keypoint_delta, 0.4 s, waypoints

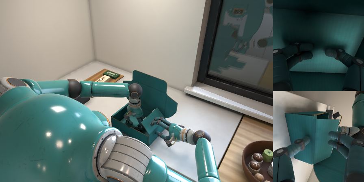R 96 758 797, -75 31 58, -32 -94 8, 42, tips 0 -29 142, 12 31 142, -12 30 142. L -5 847 903, 0 100 1, -82 -1 58, 25, tips 0 22 128, 12 -20 128, -12 -20 128. Base. Camera 847, 0 56 83, 100 -1 0

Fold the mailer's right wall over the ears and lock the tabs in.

R495499504509510495507527499t500505497i500496497m500496497 L499507500495501501503501495t500501502i500497502m500498502 B500500500
